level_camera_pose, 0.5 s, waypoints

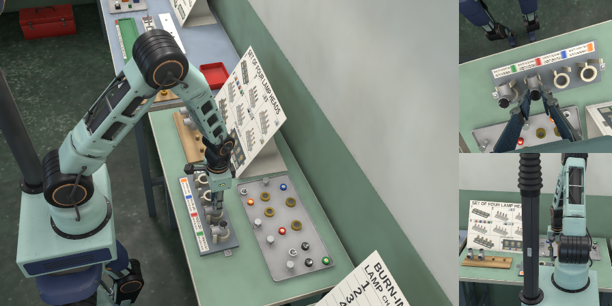R -2 1099 806, -1 100 0, -29 0 96, 25. Base. Camera 1182, 3 73 68, 100 -4 0
R500775451499600500471500596025 B500500500

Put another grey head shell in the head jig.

R500775451499600500470500595048
